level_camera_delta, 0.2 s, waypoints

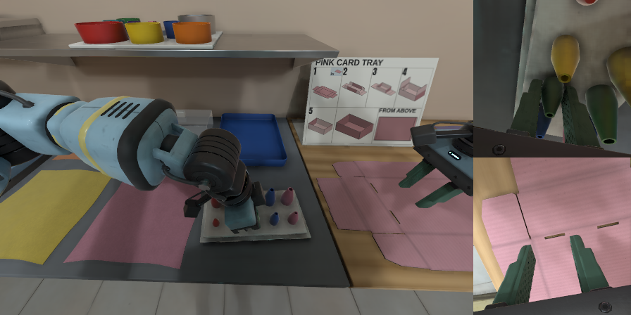R 375 281 185, -1 100 1, 2 -1 100, 38. L 40 356 165, 35 94 2, -6 0 100, 22. Base. Head 2 44. Camera 393, 0 70 72, 100 0 0

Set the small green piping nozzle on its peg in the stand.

R500500500500500500500 L500500501499500500512 B500500500
